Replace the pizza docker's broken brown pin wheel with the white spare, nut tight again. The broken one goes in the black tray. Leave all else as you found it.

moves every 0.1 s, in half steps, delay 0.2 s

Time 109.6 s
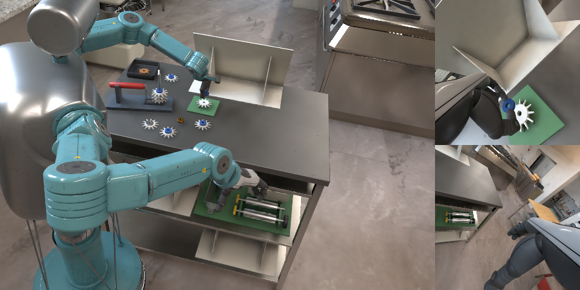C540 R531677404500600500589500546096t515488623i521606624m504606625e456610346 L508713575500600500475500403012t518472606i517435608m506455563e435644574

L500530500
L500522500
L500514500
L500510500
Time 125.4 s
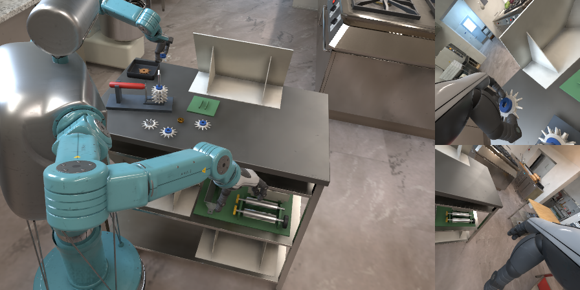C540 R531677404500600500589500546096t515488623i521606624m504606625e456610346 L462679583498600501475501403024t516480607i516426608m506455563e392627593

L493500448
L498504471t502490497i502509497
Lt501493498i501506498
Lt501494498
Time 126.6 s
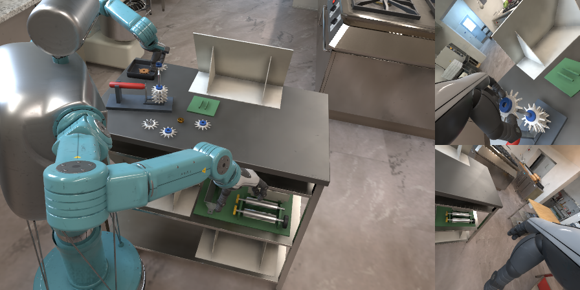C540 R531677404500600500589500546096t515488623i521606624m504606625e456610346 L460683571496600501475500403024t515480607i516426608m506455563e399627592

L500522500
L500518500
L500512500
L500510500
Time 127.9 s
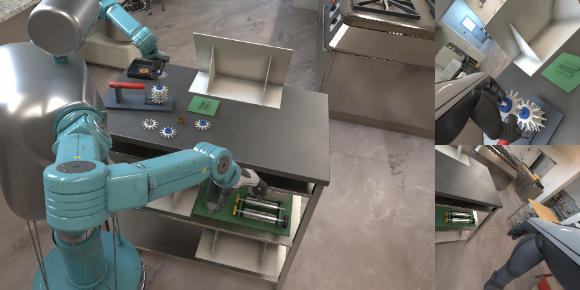C540 R531677404500600500589500546096t515488623i521606624m504606625e456610346 L461691571498600501475500403024t515480607i516426608m506455563e399631592

L500552500495500496500i501506498
L500538500t501493498i501507498
L500520500t501491498i501508498
hold
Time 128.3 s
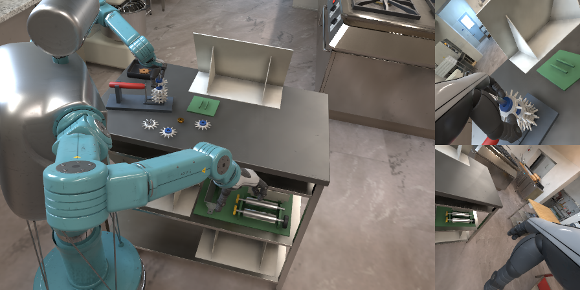C540 R531677404500600500589500546096t515488623i521606624m504606625e456610346 L461701571503600497475498403024t516480607i516426607m506455562e398636593

L500502500
hold
hold
Lt501493498i501507498m500500501
Lt501498500i500502500m500500504
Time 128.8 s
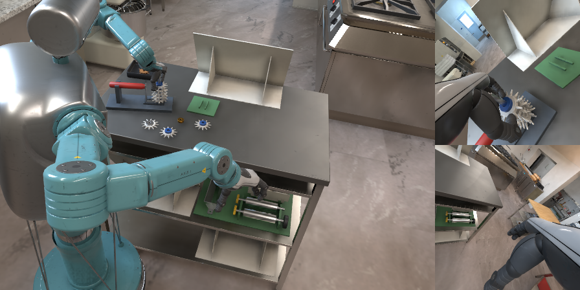C540 R531677404500600500589500546096t515488623i521606624m504606625e456610346 L460703571503600497475498403024t515480607i516426608m506455562e398637593

Lt500505502i499496502m500500506
Lt500507503i499494503m500501507
L500500500t500508502i499493502m500501505
Lt500506501i499494502m500500505
Li499496501m500500505
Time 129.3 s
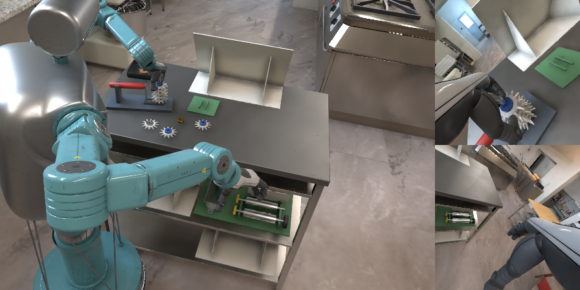C540 R531677404500600500589500546096t515488623i521606624m504606625e456610346 L460703571503600497475498403032t516486609i516421610m506456570e398637593

L500496500t499500500i500499500m500500506
L500490500i500501500m500500506
L500480500t500498500
L500464500i500502500m500500499e498478497
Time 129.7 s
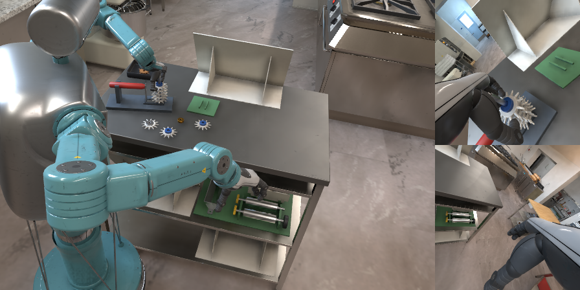C540 R531677404500600500589500546096t515488623i521606624m504606625e456610346 L460702571503600497475498403035t515488610i515418611m506456576e398636593

L500446500m500500497
L504426491
L508408476501504502500m500500498
L516410450501508502500
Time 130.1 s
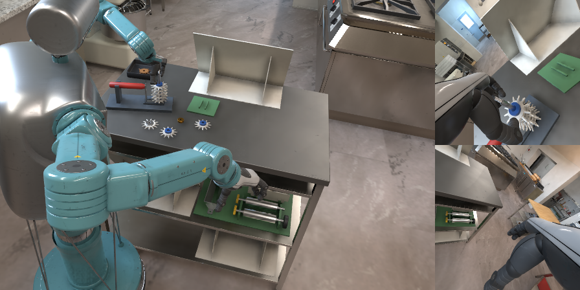C540 R530677404500600500589500546096t515488623i521606624m504606625e456610346 L461691570503600497475498403033t515486610i515420611m506456575e397631593

L523432417501512502500e562436468
L530464394501516502500e584434454
L534490384502518503500e597434436
L533522387500518504500e599458433
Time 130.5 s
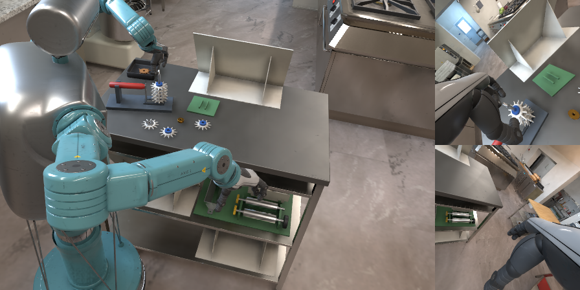C540 R531677404500600500589500546096t515488623i521606624m504606625e456610346 L465677555502600498467499406033t515486610i515420611m506456574e409619587

L529552399502518503500e597494436
L525580416501520502500e587528447
L521600435500520500500
L513610454500520500500
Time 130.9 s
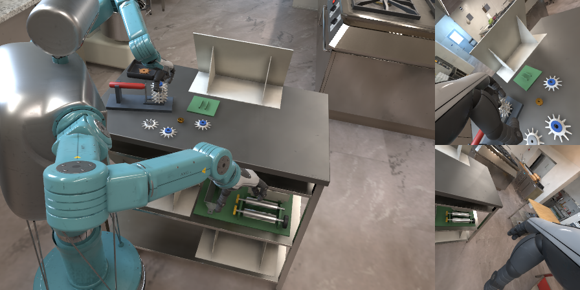C540 R531678404500600500589500546096t515488623i521606624m504606625e456610346 L471686533499600500455499411033t515486610i515420611m506456574e429617573

L508612471501518502500
L505600485501516502500
L501580494500514500500
L499550498500510500500
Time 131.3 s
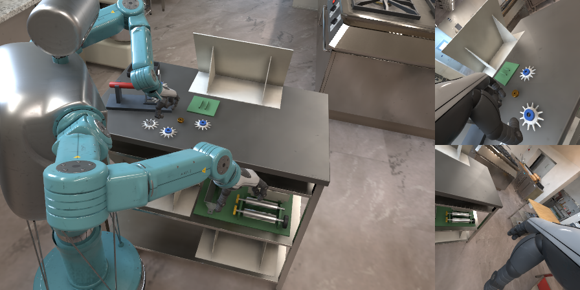C540 R531677404500600500589500546096t515488623i521606624m504606625e456610346 L473709526498600501443499418033t515486610i515420611m506456574e439630568

L497522499
L500506500
hold
hold
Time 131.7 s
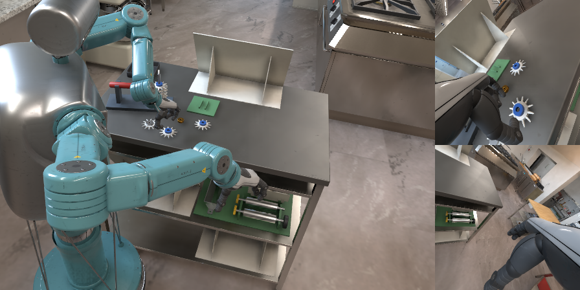C540 R531677404500600500589500546096t515488623i521606624m504606625e456610346 L473715526498600501440500420033t515486610i515420611m506456574e440635567

L501520502499502498500
L503542501
L503546501500502500500
L501538502
L500528500
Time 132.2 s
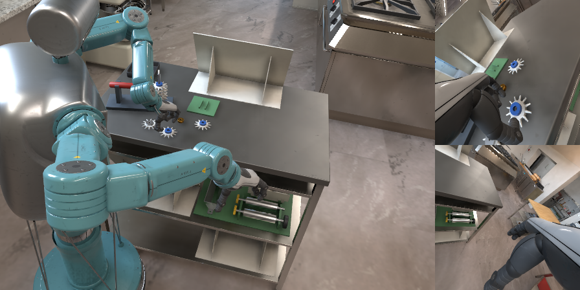C540 R531677404500600500589500546096t515488623i521606624m504606625e456610346 L474721526498600501439499421033t515486610i515420611m506456574e441640567

L500520500
L500510500
hold
hold
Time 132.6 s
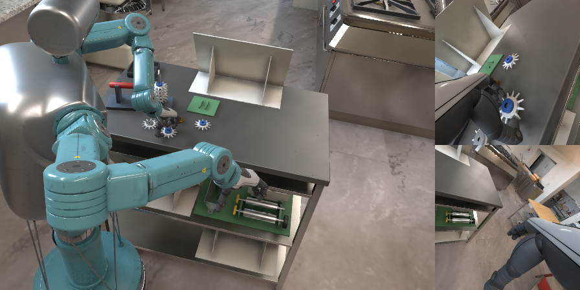C540 R531677404500600500589500546096t515488623i521606624m504606625e456610346 L474726526498600501439500421033t515486610i515420611m506456574e441643567

L500506500t501498498i501502497
L500510500t501496497i501504497
Lt501496497i501504497
Lt500496498i500504499
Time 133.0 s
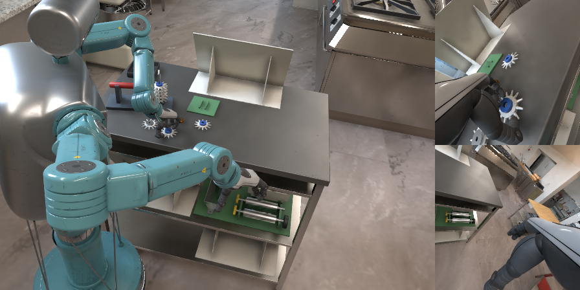C540 R531677404500600500589500546096t515488623i521606624m504606625e456610346 L474727526498600501439500421030t516485608i516422608m506456574e441644567

Lt500497500i500501500
Lt500496499i501504499m500500499
L500498500t500492499i501508498m500500497
L500494500t501490498i502511497
L500488500t501490498m500500497
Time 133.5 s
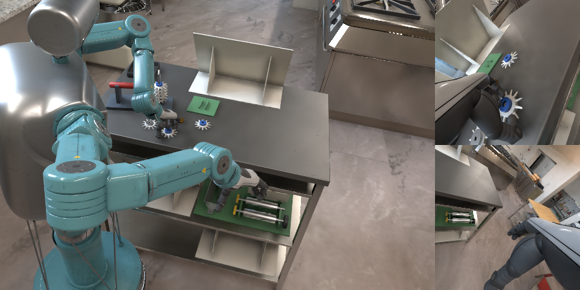C540 R531677404500600500589500546096t515488623i521606624m504606625e456610346 L474727526498600501439500421026t516481606i516424607m506456574e441644567

L500480500t501490497i501510497m500500497
L500472500500498500500m500500497
L501460502500496500500m500500497e497472502
L499440506500492500500e493456504
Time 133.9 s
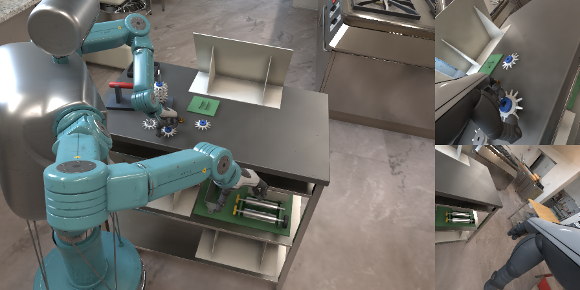C540 R531677404500600500589500546096t515488623i521606624m504606625e456610346 L474724526498600501439500421024t515480607i516426607m506456570e441641567

L496420512500488500500t502490497m500500497
L493408526501486502500
L490402540501484502500m500500497
L485406555501484502500e445440537
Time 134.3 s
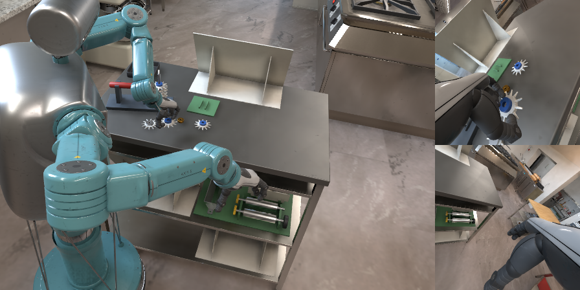C540 R531677404500600500589500546096t515488623i521606624m504606625e456610346 L473710528499600501444500417024t515480607i516426607m506456566e437631570

L479412565501484502500m500499498e431442541
L477422576501482502500e423454544
L475432584501482502500e416468546
L473444593501482502500e412482544
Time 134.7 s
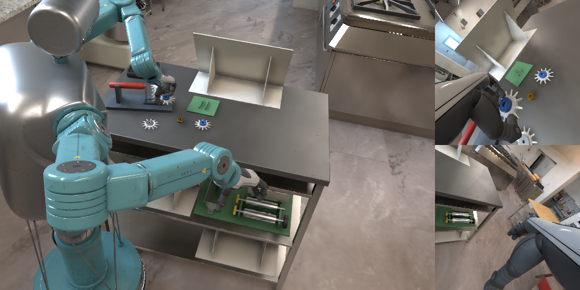C540 R531677404500600500589500546096t515488623i521606624m504606625e456610346 L470691540498600501454500411024t515480607i516426607m506456564e423620579

L473452595501482502500e411490539
L474464590501484502500
L478476578503486501500
L483488560503486501500
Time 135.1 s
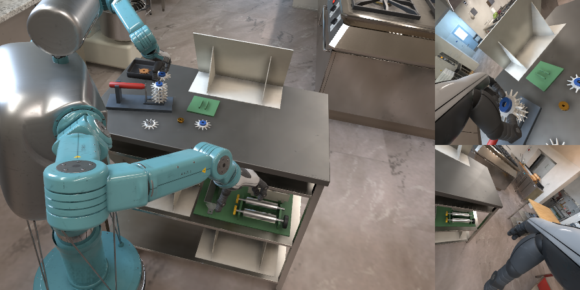C540 R531677404500600500589500546096t515488623i521606624m504606625e456610346 L464680559497600500466499406025t515480607i516426607m506455563e405618587

L489498542500488500500
L495502522500492500500
hold
hold
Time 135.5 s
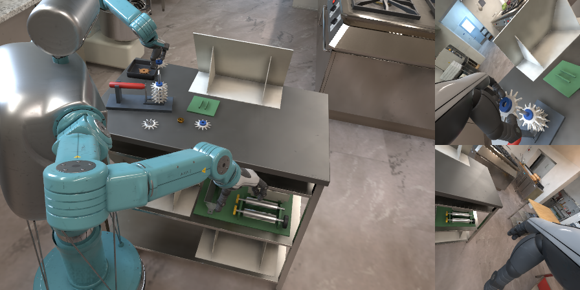C540 R531677404500600500589500546096t515488623i521606624m504606625e456610346 L461678571497600500475499403025t515480607i516426607m506455563e398620590

hold
hold
L499514498
L501528497
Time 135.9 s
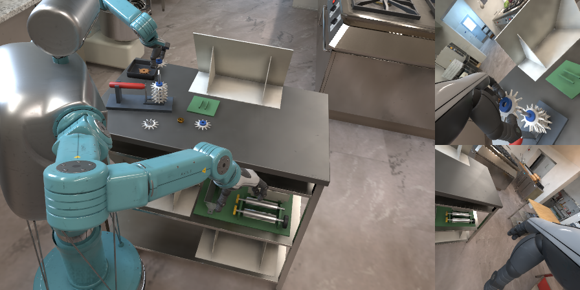C540 R531677404500600500589500546096t515488623i521606624m504606625e456610346 L461678571497600501476500403025t515480607i516426607m506455563e398620590

L501534497
L500530500
L500526500e506508501
L500524500e506502498
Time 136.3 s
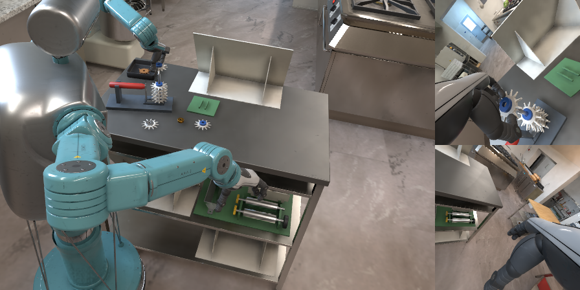C540 R531677404500600500589500546096t515488623i521606624m504606625e456610346 L461683571496600501475500403025t515480607i516426607m506455563e400622590

L500520500
L500514500
L500510500
L498510501
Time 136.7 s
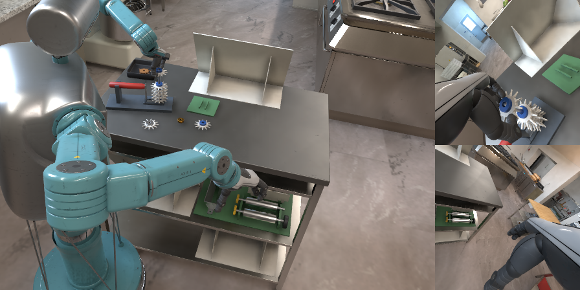C540 R531678404500600500589500546096t515488623i521606624m504606625e456610346 L461688571497600501475500403025t515480607i516426607m506455563e401623590

L500506500
hold
hold
L500500500
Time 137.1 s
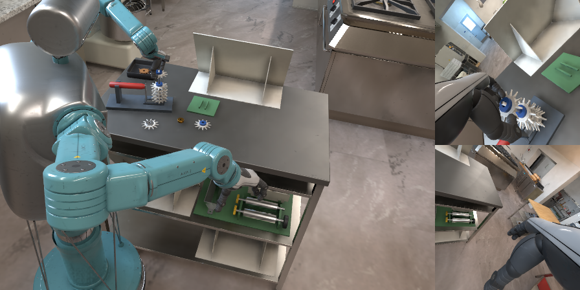C540 R531677404500600500589500546096t515488623i521606624m504606625e456610346 L460689571497600501475500403025t515480607i516426607m506455563e401624591

hold
L500502500
L500506500
L500512500500500496500
L498524501498500489500
L498532501497500488500
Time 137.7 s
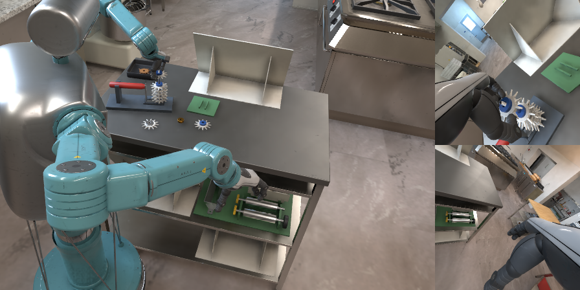C540 R531677404500600500589500546096t515488623i521606624m504606625e456610346 L461691571498600501476500403025t515480607i516426607m506455563e401625591

L498534501
L500530500
L500522500
L500514500
